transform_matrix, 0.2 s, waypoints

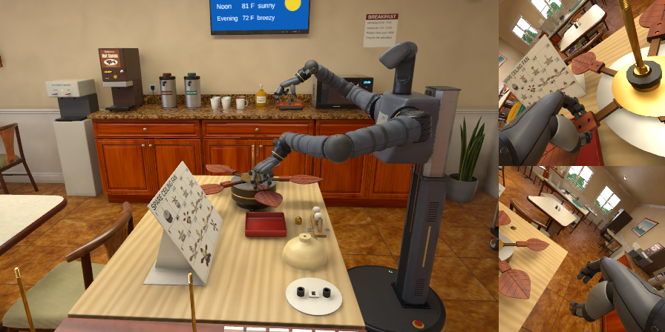R 520 -371 1178, 17 0 -98, 98 0 17, 44, tips 15 17 124, 24 76 126, 6 77 126, -10 41 66, -22 39 60. L 619 134 890, 0 5 -100, -95 -31 -1, 28, tips 15 -25 124, 23 -68 125, 5 -68 126, -10 -42 56, -22 -42 51. Base. Camera 576 1483 1437, 7 -95 -32, -100 -7 -1
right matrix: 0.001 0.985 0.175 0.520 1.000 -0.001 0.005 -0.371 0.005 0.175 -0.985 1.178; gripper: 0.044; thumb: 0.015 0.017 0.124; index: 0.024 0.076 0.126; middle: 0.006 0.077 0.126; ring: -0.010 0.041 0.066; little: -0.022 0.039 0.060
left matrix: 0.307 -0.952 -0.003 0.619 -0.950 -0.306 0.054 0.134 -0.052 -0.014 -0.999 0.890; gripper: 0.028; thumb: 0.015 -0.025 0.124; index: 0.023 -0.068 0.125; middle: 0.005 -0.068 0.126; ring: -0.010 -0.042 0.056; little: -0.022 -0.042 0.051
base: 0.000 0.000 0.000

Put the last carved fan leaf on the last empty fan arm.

right matrix: 0.001 0.985 0.175 0.520 1.000 -0.001 0.004 -0.371 0.004 0.175 -0.985 1.178; thumb: 0.016 0.017 0.125; middle: 0.006 0.076 0.126; ring: -0.010 0.041 0.065; little: -0.021 0.039 0.060
left matrix: 0.299 -0.954 -0.002 0.621 -0.953 -0.298 0.053 0.136 -0.052 -0.014 -0.999 0.890; gripper: 0.013; thumb: 0.018 -0.056 0.112; index: 0.022 -0.053 0.120; middle: 0.005 -0.052 0.119; ring: -0.011 -0.042 0.057; little: -0.021 -0.041 0.052
